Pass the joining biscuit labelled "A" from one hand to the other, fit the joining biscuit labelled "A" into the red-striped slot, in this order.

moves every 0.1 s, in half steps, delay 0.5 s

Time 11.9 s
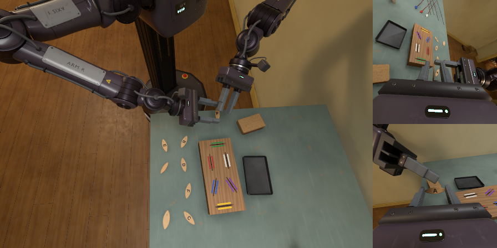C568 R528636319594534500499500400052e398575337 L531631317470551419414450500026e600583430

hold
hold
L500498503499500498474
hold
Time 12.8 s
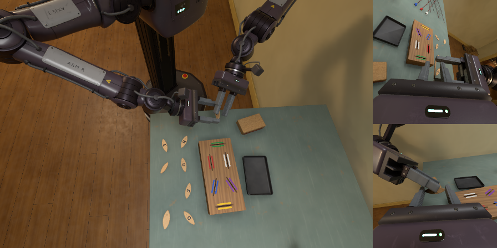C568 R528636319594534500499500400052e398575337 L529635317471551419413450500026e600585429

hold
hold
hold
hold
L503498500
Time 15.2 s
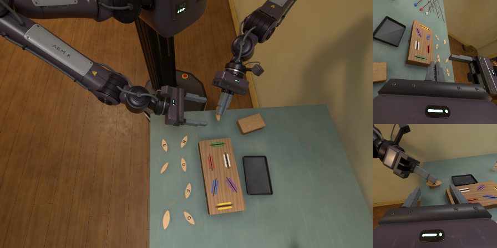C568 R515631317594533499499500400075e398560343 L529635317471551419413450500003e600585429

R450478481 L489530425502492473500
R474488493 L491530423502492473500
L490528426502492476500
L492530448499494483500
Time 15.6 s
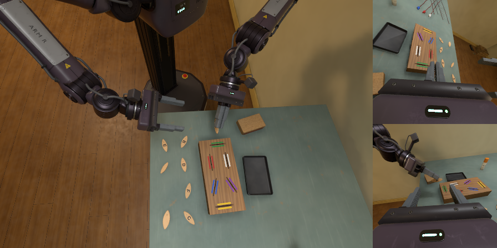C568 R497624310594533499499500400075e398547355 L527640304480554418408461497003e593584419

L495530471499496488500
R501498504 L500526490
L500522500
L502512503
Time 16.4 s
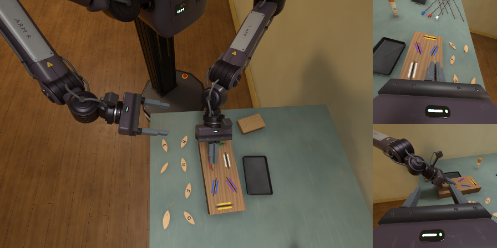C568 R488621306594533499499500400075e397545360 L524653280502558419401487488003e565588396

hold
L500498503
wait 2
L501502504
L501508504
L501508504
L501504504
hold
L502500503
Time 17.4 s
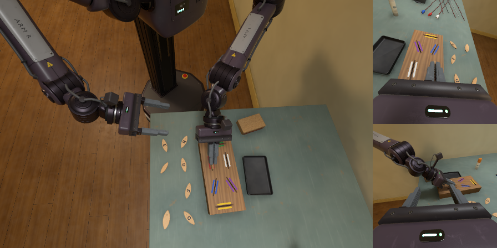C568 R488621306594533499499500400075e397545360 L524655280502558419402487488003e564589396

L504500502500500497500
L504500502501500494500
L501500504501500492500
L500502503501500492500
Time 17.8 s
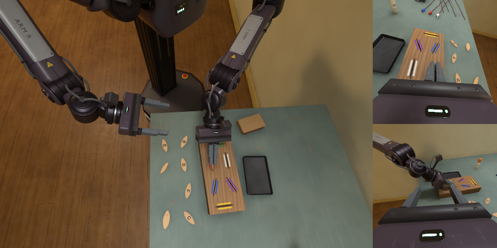C568 R488621306594533499499500400075e397545360 L524656280502558419402487488003e565590396

L500502503501500494500
hold
hold
L500502503501500494500
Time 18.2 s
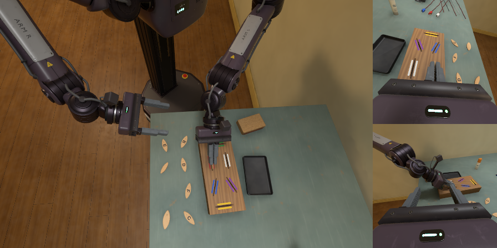C568 R487621306594533499499500400075e397545360 L524657280503558419401490489003e564590396

L497502502501500489500
L498504501501498492500e485514494
Re505498493 L498506501501500494500
L498508504500500497500
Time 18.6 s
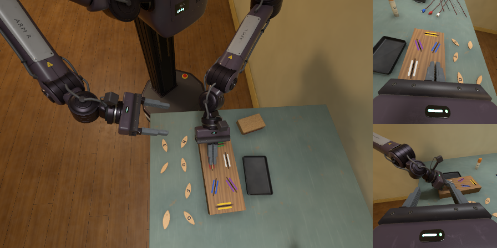C568 R488621306594533499499500400075e397545360 L524657280505558419401493489003e563590396

L500504503
hold
hold
hold
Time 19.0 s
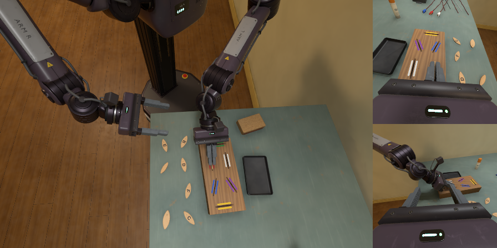C568 R487621306594533499499500400075e397545360 L524658280509559420401499488003e561591395

L500502503500500500527
L500500503
hold
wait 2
L500496503
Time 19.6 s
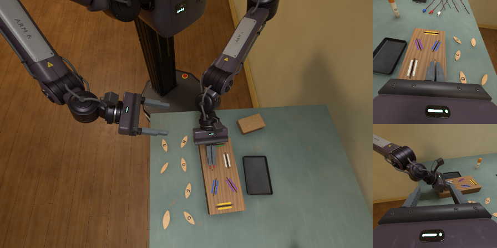C568 R488621306594533499499500400075e397544360 L524659280510559420401500488003e560591395

L501482504
L501460504
L500440503
L500428503
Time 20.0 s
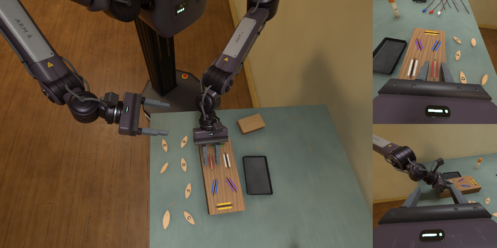C568 R488621306594533499499500400075e397544360 L524659280510559420401500488030e560591395

L500428503
L500438503
L501464502
L501486502
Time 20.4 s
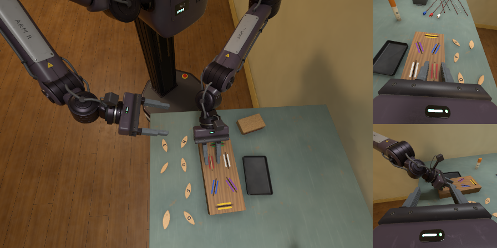C568 R488621306594533499499500400075e397544360 L524653280510559420401500488030e561589395

hold
hold
hold
hold
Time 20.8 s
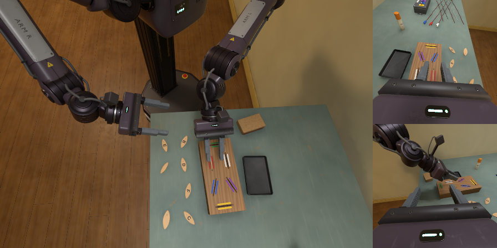C568 R488621306594533499499500400075e397544360 L524639280510559420401500488030e562582396

hold
hold
hold
hold
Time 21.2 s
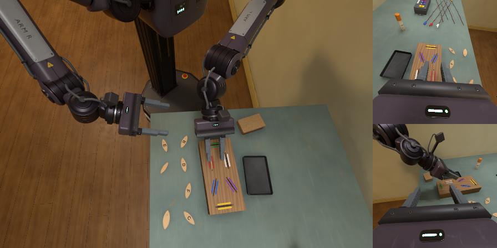C568 R488621306594533499499500400075e397544360 L524639280510559420401500488030e562582396

hold
hold
hold
hold
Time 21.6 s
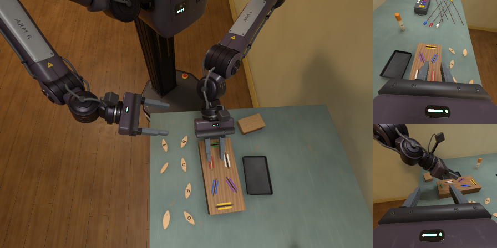C568 R488621306594533499499500400075e397544360 L524639280510559420401500488030e562582396

done
